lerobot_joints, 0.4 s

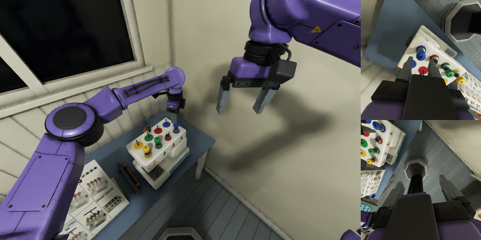R joints 152 41 69 98 7 -134 105, 389 -170 1267, 0 0 -100, 0 -100 0, 94. L joints 111 5 73 56 -30 -108 -25, 589 8 1055, 0 0 -100, -95 31 0, 42. Torso joints 745. Base. Camera 133 -3 1466, 73 -2 -68, -3 -100 0
{"right_j1.pos": 151.7, "right_j2.pos": 41.3, "right_j3.pos": 68.9, "right_j4.pos": 98.2, "right_j5.pos": 7.2, "right_j6.pos": -134.2, "right_j7.pos": 104.8, "right_grip.pos": 100, "left_j1.pos": 110.5, "left_j2.pos": 4.5, "left_j3.pos": 72.9, "left_j4.pos": 56.0, "left_j5.pos": -29.9, "left_j6.pos": -108.4, "left_j7.pos": -25.4, "left_grip.pos": 44, "t1.pos": 745.2, "forward.pos": 0.0, "left.pos": 0.0, "turn_left.pos": 0.0}

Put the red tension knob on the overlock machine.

{"right_j1.pos": 151.6, "right_j2.pos": 41.1, "right_j3.pos": 69.0, "right_j4.pos": 98.1, "right_j5.pos": 7.2, "right_j6.pos": -134.2, "right_j7.pos": 104.8, "right_grip.pos": 100, "left_j1.pos": 110.5, "left_j2.pos": 4.6, "left_j3.pos": 72.9, "left_j4.pos": 56.0, "left_j5.pos": -29.9, "left_j6.pos": -108.4, "left_j7.pos": -25.4, "left_grip.pos": 44, "t1.pos": 745.2, "forward.pos": 0.0, "left.pos": 0.0, "turn_left.pos": 0.5}
